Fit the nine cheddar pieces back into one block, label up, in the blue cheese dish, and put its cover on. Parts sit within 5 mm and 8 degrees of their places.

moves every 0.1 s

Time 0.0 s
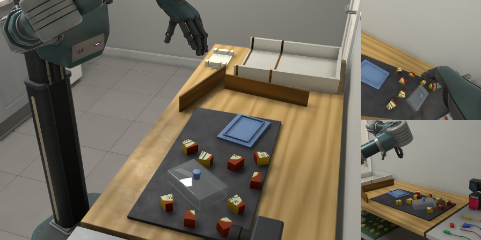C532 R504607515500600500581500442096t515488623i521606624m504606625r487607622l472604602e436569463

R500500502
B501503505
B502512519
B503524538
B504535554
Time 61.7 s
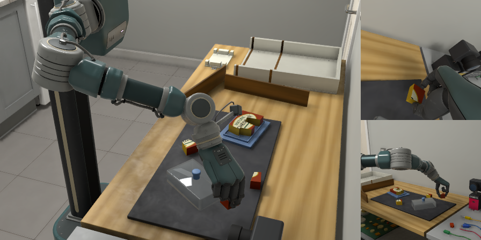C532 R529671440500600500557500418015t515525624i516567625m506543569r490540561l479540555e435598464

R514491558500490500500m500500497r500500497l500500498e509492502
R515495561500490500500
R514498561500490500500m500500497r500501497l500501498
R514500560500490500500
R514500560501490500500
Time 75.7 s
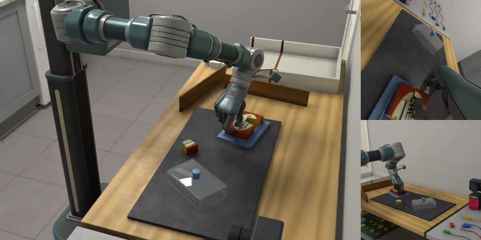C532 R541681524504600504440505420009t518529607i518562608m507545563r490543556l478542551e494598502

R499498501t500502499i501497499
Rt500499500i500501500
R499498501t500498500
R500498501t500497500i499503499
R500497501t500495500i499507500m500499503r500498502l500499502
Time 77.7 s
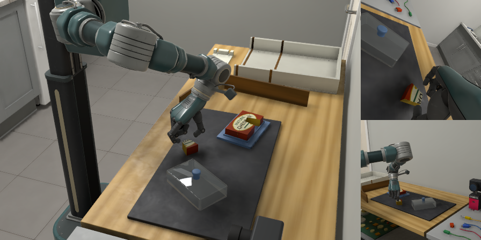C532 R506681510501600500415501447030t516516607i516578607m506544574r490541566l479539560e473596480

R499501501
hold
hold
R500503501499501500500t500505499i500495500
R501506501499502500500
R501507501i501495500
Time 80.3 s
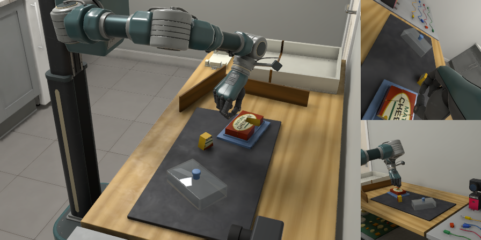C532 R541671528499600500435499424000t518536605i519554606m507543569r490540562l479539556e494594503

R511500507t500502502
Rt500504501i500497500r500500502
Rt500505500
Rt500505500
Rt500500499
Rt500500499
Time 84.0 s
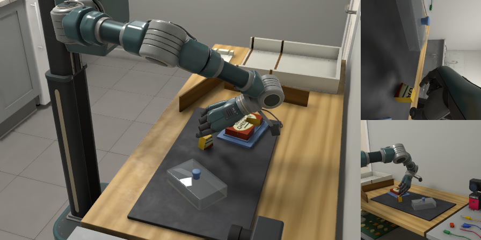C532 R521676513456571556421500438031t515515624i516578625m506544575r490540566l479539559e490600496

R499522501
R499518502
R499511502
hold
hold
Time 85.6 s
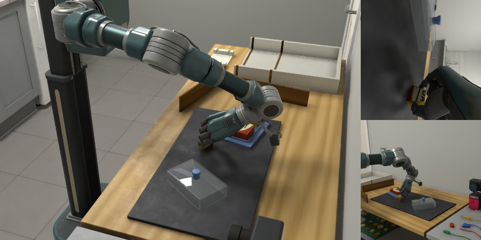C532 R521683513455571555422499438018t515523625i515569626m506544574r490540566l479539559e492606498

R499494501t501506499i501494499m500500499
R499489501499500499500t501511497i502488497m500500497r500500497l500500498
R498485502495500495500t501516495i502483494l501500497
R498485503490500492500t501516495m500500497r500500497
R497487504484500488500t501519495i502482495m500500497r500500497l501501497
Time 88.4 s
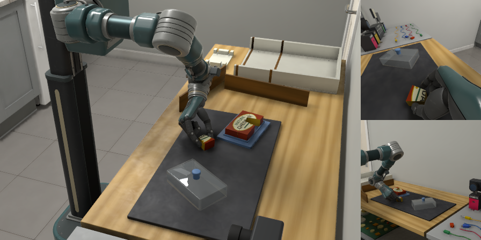C532 R519684516543571443421498439018t515524624i515568626m506545563r490543556l478542551e497597507

Rt500498500i500502500
R500499501t500498500i500502500
R500495501t500495500i500506500m500500502r500499501l500499501
R500489502t500493500i500508500m500499506r500499502l500500503
R499483502r500498506l500499504
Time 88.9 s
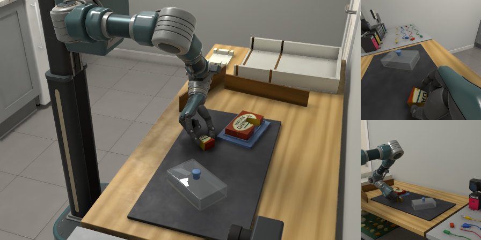C532 R519681516542571443421498439027t514518624i515576626m506544567r490542557l478542553e497596507

R499480501m500500506r500499504l501498506
R500483501m500500506r500499506
R500489501r500499505l501500502
R500495501l500500502
Rm500500501
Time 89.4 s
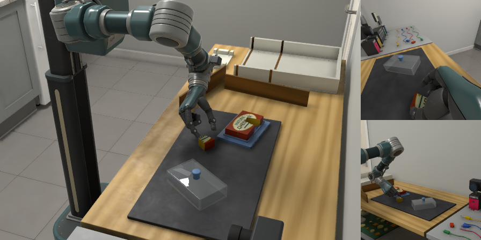C532 R519675516543571444421498439030t514516624i515578626m506544574r490540565l478540559e495591505

Rm500500501r500500501
Rl501499501
hold
Rt500497501i500504501
Rt500489501i500513501
Rt500479500i500521499
Rt501477498i501522497
Rt501482497i501515497
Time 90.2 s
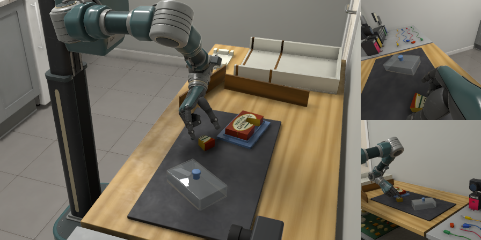C532 R519675516543571443421498439059t515497625i515598625m506544574r490540566l479539560e495591505

hold
hold
Rt500499500
hold
hold
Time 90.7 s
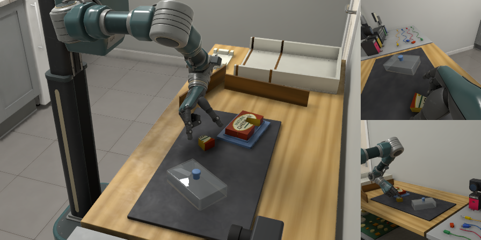C532 R519675516543571443421498439072t515487623i515605624m506544574r490540566l479539560e495591505

hold
hold
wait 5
R500498501501503501500t500505502i500488502
R500497501503506502500t500511502i500483499
R501497501505510503500t500511501i500484496
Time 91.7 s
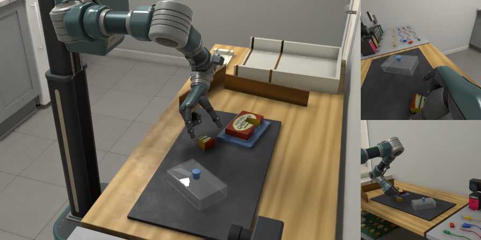C532 R519675516538573443418498443057t515495625i515591624m506544574r490540566l479539560e495591505

R501497500506514503500t500511500i500488489
R501498500509519504500t500509495i500495492
R501498500511524505500t500510490i500497494
R502498499514529504500t501508495i500498499
R503498498517532503500t500507503i500493498m500500498r500500498l500501498
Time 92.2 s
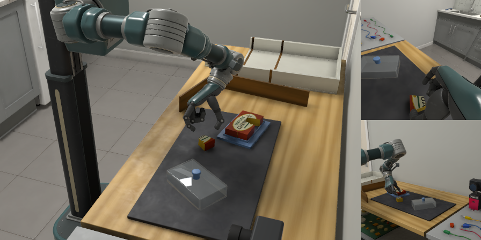C532 R519674515508586450402499483037t516510618i516581614m506544574r490540566l479539560e492594499

R502499497518534501500t500499500i500500499m499500500r501500500l500501500
R500500496518534499500t499501495i499502500m500500501r500500501
R499501496518535496500t499504495i500499500m500500499r500501500l501500500
R499502497518535493500t500510497i501492499m501500497r500500497l500500497
R499504497516532492500t500499498i500501500m500500501r499500500l500499500
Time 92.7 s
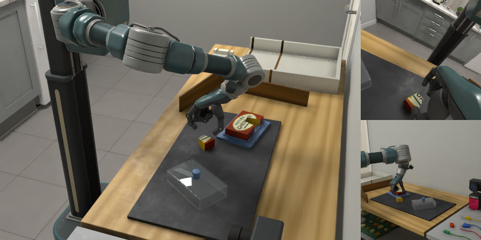C532 R519675514492598484411500545028t515517616i516576613m506544572r490540564l479540558e480600485

R498505497513528492500t500500499i500500499m500500501r500499500
R498506499510523493500t499494497i499507500m500500502r500500502l500500502e475506481
R499506500507518494500
R499506501504512495500t500497498
R498506501503507497500
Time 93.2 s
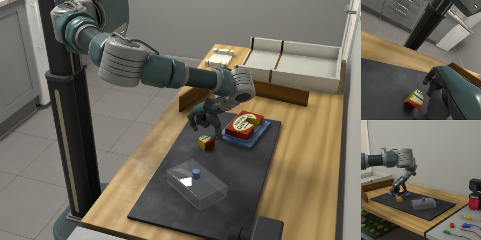C532 R519679514500600499431500572037t515512613i515583613m506544574r490540566l478539560e468603476

R499504501
hold
hold
R499500501
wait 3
R499500501
hold
hold
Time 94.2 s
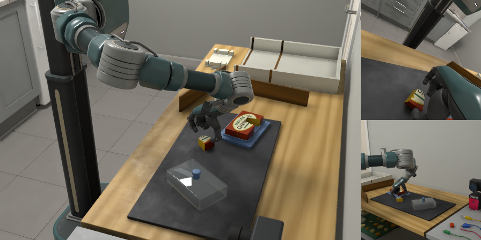C532 R519680514501600501432500573037t515511612i515583613m506544574r490540566l478539560e467604475

hold
R499505501499501500500t501505494i501495494
R499510501
R499512502t501505495i501495495
R500509502t501504498i501496499
R499505501t501505499i501495500
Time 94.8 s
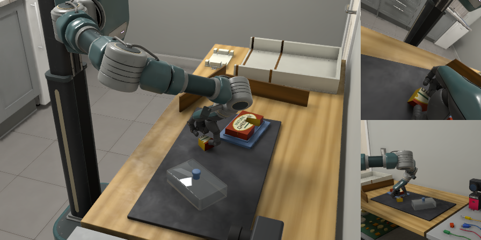C532 R519684514500600500432500574028t516517606i516576607m506544574r490540566l478539560e467606475

R499501501t500505500i500495500
Rt500504500i500495500
Ri500495500
Ri500495500
Rt500500499i500498499
Rt500502499i501498499m500500497r500500498l501500498
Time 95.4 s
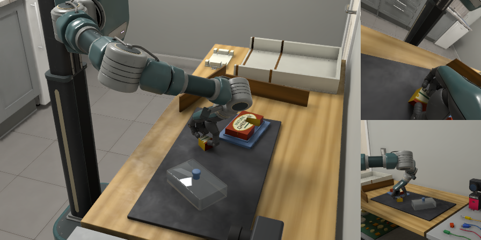C532 R519684514500600500432500574021t517521607i517570608m506544574r490540566l478539560e467606475

Rt500504499i501495498r500500497
R499498501t500506499i501494499m500500497l501500497
R499496501i501493498m500500497r500500497
R500494501t500507498i501492498m500500497r500500497l500500498
R500493501t500508498i501491497m500500497r500500497l500500498
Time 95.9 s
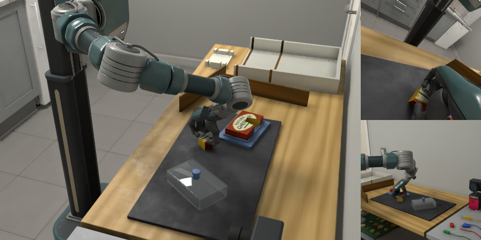C532 R519683514500600500432500574020t517522607i517570608m506544569r490540562l479539556e467605475

R499495501m500500497r500500497l500500498
R499497501t501509497m500500497r500500497l501501498
hold
Ri502491496m500500497r500501498l500501498
hold
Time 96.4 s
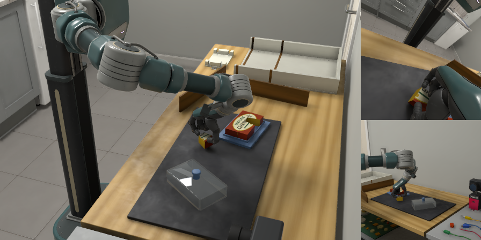C532 R519682514500600500432500574020t517522607i517570608m507544565r490540558l479541553e467605475

hold
R500494502m500501499r499501499l500501499
R501488502
R507482505500499500500
R514480509500497500500r500501499l500500499
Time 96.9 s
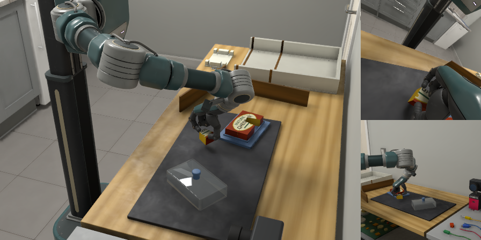C532 R520678514501600500432500573021t517522607i518570608m506545563r490541557l478542552e467603475

R527481515499493500500
R537484520499490500500
R547490525499488501500
R551496528499487501500
R548499527499487500500
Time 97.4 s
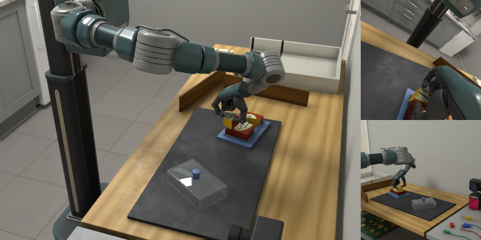C532 R541671525499600499420500560021t517522607i518570608m506545563r490542556l478542551e488603494

R542500523499489500500
R533501517498491500500
R525503514498493499500
R516505509499495499500
R508506505
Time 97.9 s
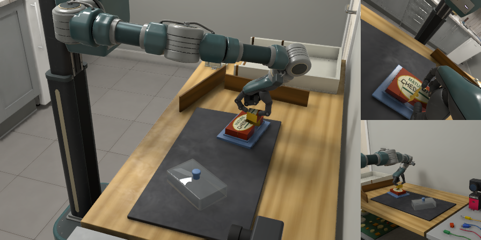C532 R558672533499600498412500547021t517522607i518570608m506545563r490542556l478542551e503609521

R502504503
hold
hold
hold
hold
hold
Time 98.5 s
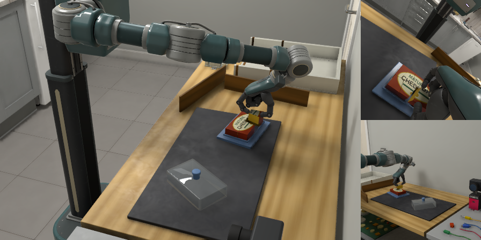C532 R559674534499600498412501547021t517522607i518570608m506545563r490542556l478542551e504611523

R497498502
hold
hold
hold
R498505501500499500500
R497511502
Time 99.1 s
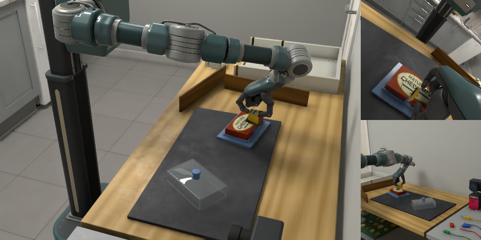C532 R558674534500600498411501546021t517522607i518570608m506545563r490542556l478542551e504611523

R494514504500499501500
R493513504
R494510503
R496507502
R498504502
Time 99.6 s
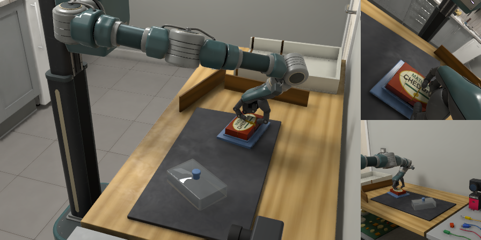C532 R556680535499600498411500546021t517522607i518570608m506545563r490542556l478542551e503614522

hold
R498500501
hold
hold
hold
R499499501t500507498i501493498r500501500
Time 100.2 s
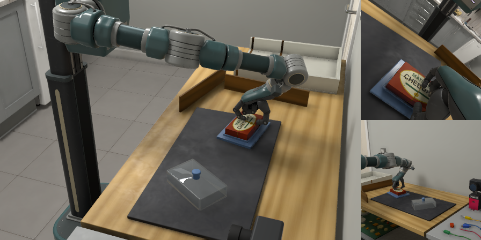C532 R556681535499600498411500546021t517522607i518570608m506545563r490542556l478542551e503614523

Rt500502499i500498499
R498498502t500499500i500501500r500499500
Rt500498500r500499500
R498497501t500497500i500502500
R499497501t499495500i499506500m500499504r500499502l500499501
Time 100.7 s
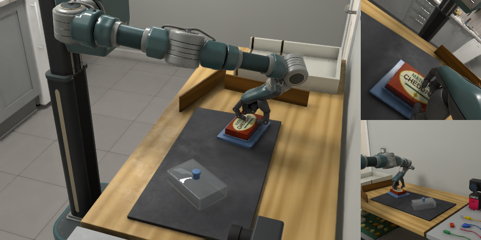C532 R556680535499600498411500546023t517520607i518571608m506545563r490542556l478542551e503614522

R499493501t499497500m500500506r500499506l501498505
R497489500t499499499m500500506r500499506l500499504
R492485493500499500500m500500506l500499503
R487484484500497500500m500499505r500500502l500500502
R481487474500495499500m500499504r500500502
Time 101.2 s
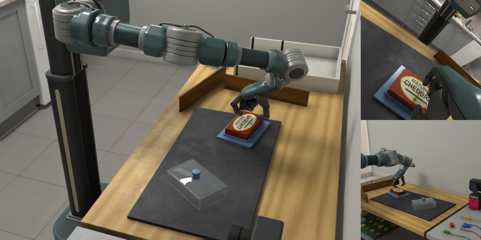C532 R554675531499600498410500544028t516517606i517576608m506544572r490541562l478540555e501609515

R476492466500494499500r500500502l501500502e482485462
R470496458501493500500r500500502e478487460
R467498454501492501500r500500502l500500502e474489462
R467499452500492500500l500500502
R467500453500492500500
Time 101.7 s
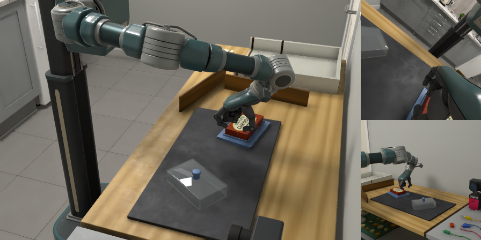C532 R539673508500600498405501531027t516517606i517576608m506543574r490540565l478540558e488602493

R467499453500491500500
R466499452500491500500
R466499452500492500500
R468499453501492501500
R471499458500492501500
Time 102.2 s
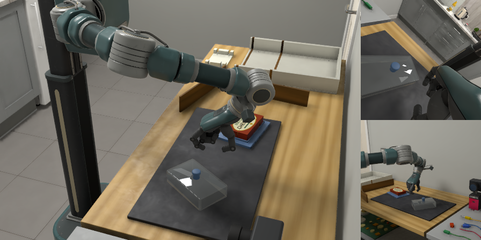C532 R522673482501600500401501516027t516517606i517576608m506543574r490541566l478540559e471599478

R474500464500493500500
R479499471500495500500
R484500478500496500500
R490501486
R493502492499499500500
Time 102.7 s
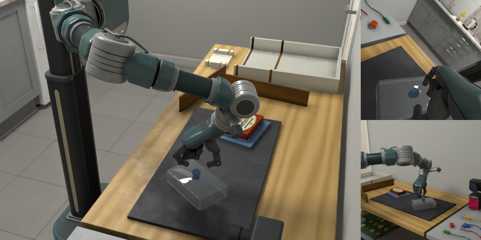C532 R512673467501600501400501507027t516517606i517576608m506543574r490541566l478540559e461599472

R496501497
hold
R500499501
hold
R500500501t500503500i500497500
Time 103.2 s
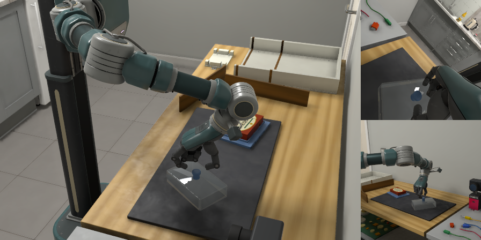C532 R512673466501600500400501507027t516517606i517576608m506543574r490541566l478540559e461599472

R500507502500499501500t500505500i500495500
R500514502i500495500
R500516501t501503500i501495500e509505504
R499513501i501495500e506503503
R499506501500500500500t501501500i501495500e504503502
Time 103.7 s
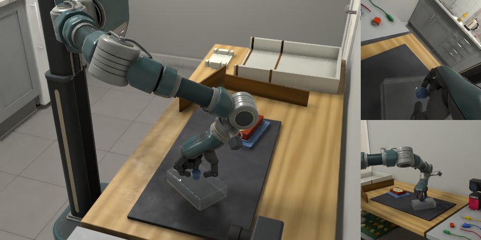C532 R512680466500600500400500506018t517523606i517568608m507543573r490541566l478540559e463601473

R499502502t499496500i500495500e501503501
Rt499496500i500495500e502503501
Ri500495500
Ri501495500
Ri500497500
Rt500503499i500498498
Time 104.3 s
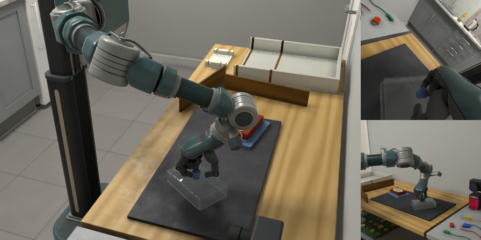C532 R512680466500600500400500506018t516519606i518562608m507543572r490541566l478540559e464601473

Rt501507498i501494496m500500499r500500498l501500498
Rt501511498i502491495m500500497r500500497
Rt501509498i502491495m500500497l501500497
Rt501509498i502491497m500500497r500500497
R499497501t501507499i501493499m500500497r500500497l500500498
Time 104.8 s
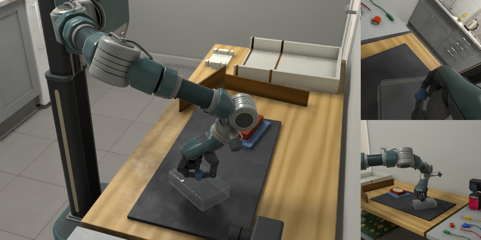C532 R512680466500600500400500506007t517528605i519557605m507543569r490540563l479540556e464601473

R499493501t501507498i501491498m500500497l500500498
R499489502i501490496m500500497r500500497l500500498
R503482507500503500500t500505496i501489494m500500497l500501498
R507477514500507500500i502488493r500501497l500501498
R514477525500512500500m500501498l500501498
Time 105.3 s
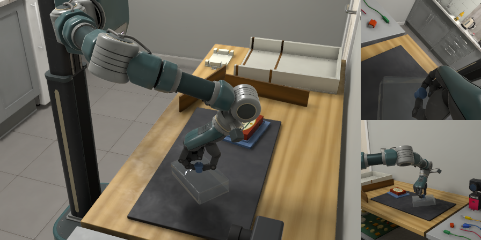C532 R513674469500600500401500511005t518531607i518558608m507543564r490541559l479540553e464599473

R520479534500516500500t499505496l500501498
R525485543500520501500m500501499r499501498
R528490549500524501500m500501499l500501499
R530495552500525501500
R530498553500525500500
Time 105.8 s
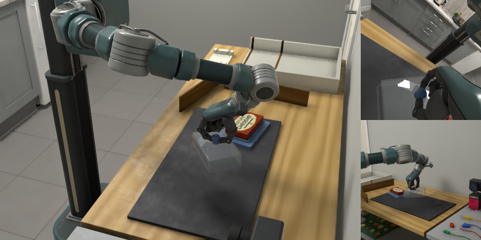C532 R527667491498600500411498546006t518531607i520558609m507545563r490542556l478542551e474599480

R530500553501526500500
R530499552501526500500e519503517
R530500552501526500500
R530499552500525499500
R526500547500523499500
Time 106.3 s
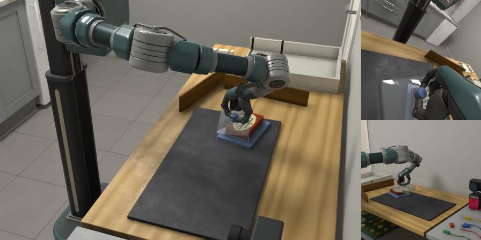C532 R543667518498600502442497581006t518531607i520558609m507545563r490542556l478542551e484601489

R523500540501520499500
R518502532501516500500
R514504525501512499500
R509505516500508499500
R504505509500504499500
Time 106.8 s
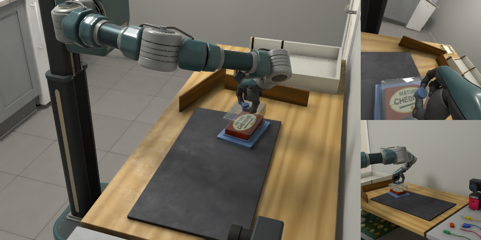C532 R552668534498600504466496594006t518531607i520558609m507545563r490542556l478542551e488603494

R501503505500502500500
hold
hold
R499500501500500499500
hold
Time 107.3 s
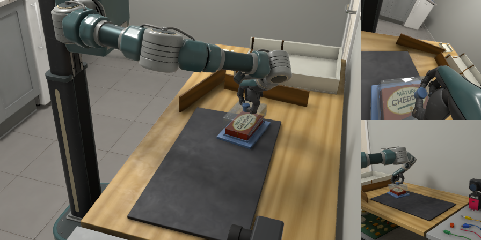C532 R553669535499600504467496594006t518531607i520558609m507545563r490542556l478542551e488603494

hold
Ri501487492r500501500
R499499501
hold
R500499501
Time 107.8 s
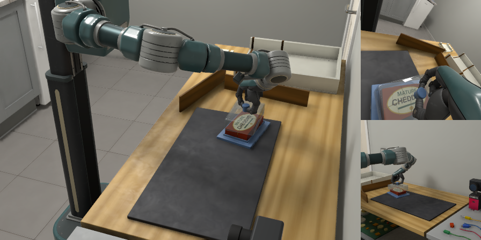C532 R553669535499600504467496594006t517531607i522558609m507545563r490542556l478542551e488603494

hold
R499499501
hold
Rt502504496i499487491
R500499501500505501500
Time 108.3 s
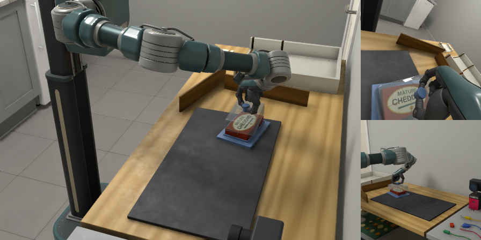C532 R553669535499600504467496594006t517531607i521558609m507545563r490543556l478542551e488603494

R500500502501514503500
R500503502502515503500
R499507501501508502500
R499510501
R500512501
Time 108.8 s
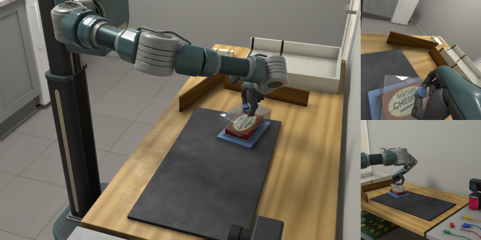C532 R553671535496600506483493598006t520531607i518558608m507545563r490543556l478542551e487605492

R499515501
R499518501t498506496i502488495
R499520501
R498520501
R498521501
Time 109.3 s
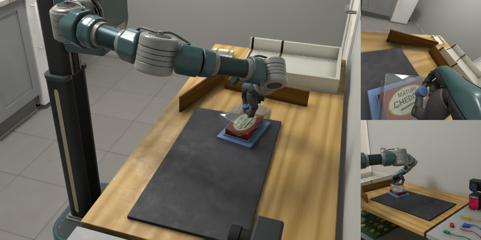C532 R553672535497600506484494598005t520532605i518560607m507545563r490543556l478542551e487605492

hold
hold
hold
hold
hold
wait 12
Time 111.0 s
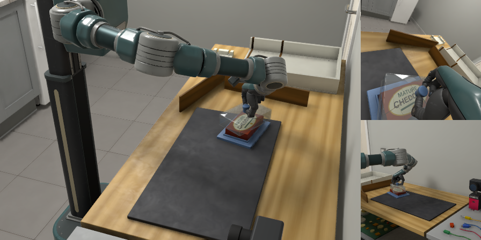C532 R554672535497600506484494598005t520532604i518560607m507545563r490543556l478542551e487606492

hold
hold
hold
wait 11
R497514501
R497509501
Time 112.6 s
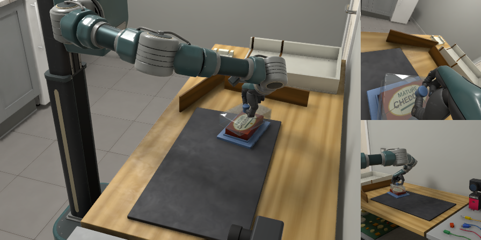C532 R554672535497600506484494598005t520532605i518560607m507545563r490543556l478542551e487605492

R498504501
R498499501
R498496501500500500500
R498493501
R498492501500499500500
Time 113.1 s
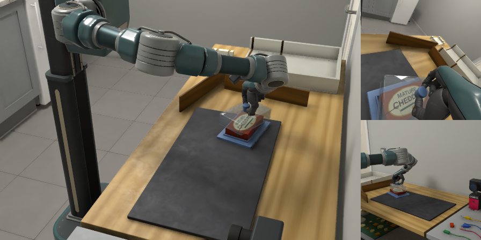C532 R553670535496600506483493598005t519532606i518559609m507545563r490543556l478542551e486604491

R498493502500498500500
R499496502500496499500
R500498502500493499500
R500500502500490499500
R500500502501489500500
